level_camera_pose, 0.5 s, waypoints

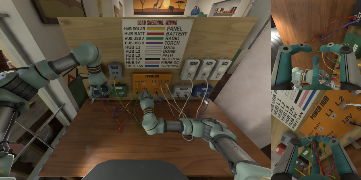R 68 383 503, -5 -15 99, 16 97 16, 1, tips 0 -10 145, 7 4 145, -7 4 144. L -198 341 417, 0 100 0, -51 0 86, 26, tips 0 21 133, 18 -10 132, -19 -11 132. Base. Head 0 36. Camera 608, 0 59 81, 100 0 0
R517596376495485599516597516001t500500500i500500500m500500500 L450585354500600500449500586026t500500500i500500500m500500500 B500500500 E500500

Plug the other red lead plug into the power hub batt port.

R517599387498484599517597516001t500512493i483490488m516491489 Lm499500499
